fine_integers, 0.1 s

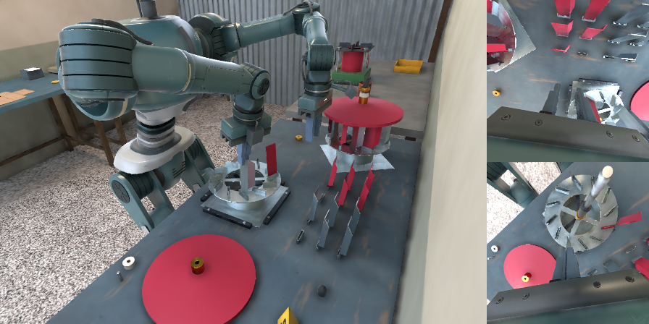R 328 -71 188, -20 7 -98, 43 90 -2, 0. L 439 127 190, -2 1 -100, -11 -99 0, 28. Base. Camera 663 -596 561, -46 72 -52, 86 51 -6
32829,-7105,18832,-6427,-28629,-353,0,43921,12688,18986,-31316,1788,391,2825,0,0,0

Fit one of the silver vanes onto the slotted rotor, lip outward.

32285,-6857,18787,-6441,-28603,-371,0,45461,13600,18368,-30412,-4983,220,2825,-16,5,0
